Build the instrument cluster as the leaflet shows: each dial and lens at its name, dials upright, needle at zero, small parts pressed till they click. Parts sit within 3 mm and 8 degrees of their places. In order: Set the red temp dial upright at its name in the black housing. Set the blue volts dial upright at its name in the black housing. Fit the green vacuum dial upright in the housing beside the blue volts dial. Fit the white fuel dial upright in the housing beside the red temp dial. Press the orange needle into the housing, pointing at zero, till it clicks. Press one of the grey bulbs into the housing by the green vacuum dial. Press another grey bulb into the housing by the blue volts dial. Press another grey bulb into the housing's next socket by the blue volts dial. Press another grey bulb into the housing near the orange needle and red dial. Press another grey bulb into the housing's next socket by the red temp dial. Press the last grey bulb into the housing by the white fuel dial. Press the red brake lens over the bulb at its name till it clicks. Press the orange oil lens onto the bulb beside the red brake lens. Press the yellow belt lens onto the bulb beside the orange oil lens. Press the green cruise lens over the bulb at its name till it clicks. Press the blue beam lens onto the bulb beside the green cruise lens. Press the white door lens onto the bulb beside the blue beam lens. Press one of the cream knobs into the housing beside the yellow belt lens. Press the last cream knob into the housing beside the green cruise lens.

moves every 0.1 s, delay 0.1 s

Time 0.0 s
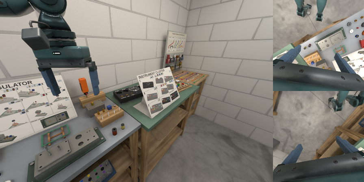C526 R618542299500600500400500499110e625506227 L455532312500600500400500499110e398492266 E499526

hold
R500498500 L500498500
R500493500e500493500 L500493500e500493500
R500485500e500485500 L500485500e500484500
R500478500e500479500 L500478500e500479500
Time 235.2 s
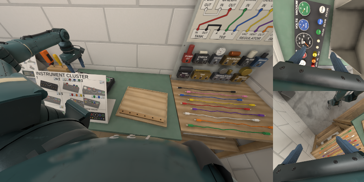C547 R638535230500600500415500552110e607499165 L401594387500600500468500405080e394536313 E531547

hold
hold
hold
hold
hold
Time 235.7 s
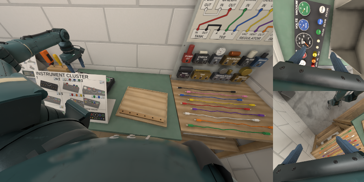C547 R638535230500600500415500552110e607499165 L401594387500600500468500405080e394536313 E531547

done
